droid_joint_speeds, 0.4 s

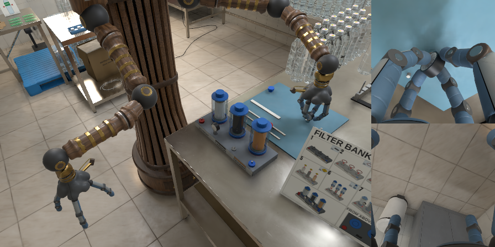R joints -17 58 88 90 -58 -91 -62, 624 -553 -7, 0 0 -100, 99 -17 0, 195, tips 0 -110 179, 109 0 179, 0 109 179, -109 0 179. L joints 61 83 -104 73 87 -74 24, 726 563 56, 0 0 -100, -98 -18 0, 38, tips 0 28 180, 18 0 179, 0 -30 181, -18 0 179. Torso joints 425. Base. Camera 1322 -325 924, -68 26 -69, 43 90 -8

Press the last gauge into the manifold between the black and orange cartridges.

[0.00, 0.00, 0.01, 0.00, 0.01, 0.01, 0.00, 0.00, 0.000, 0.000, 0.000, 0.000, 0.000, 0.000, 0.000, 0.000, 0.000, 0.000, 0.000, 0.000, 0.01, 0.04, -0.01, 0.03, 0.04, 0.00, 0.02, 0.89, 0.000, -0.048, -0.024, -0.040, 0.000, -0.033, -0.001, 0.064, -0.036, 0.044, 0.000, -0.035, 0.005, 0.000, 0.000, 0.000]
